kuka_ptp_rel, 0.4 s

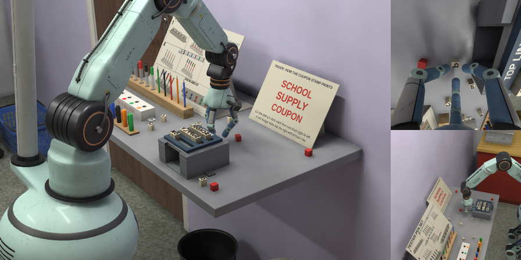R joints -15 36 96 -1 47 -133, 475 142 45, -9 0 -100, -85 51 8, 28, tips 0 -22 146, 19 11 147, -19 11 146. Torso joints 291. Base. Camera -531 -1244 868, 50 75 -43, 82 -57 -4

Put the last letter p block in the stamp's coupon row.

PTP_REL {A1 -0.02, A2 1.69, A3 0.10, A4 -0.06, A5 -1.82, A6 -0.16}
GRIP(27.6)
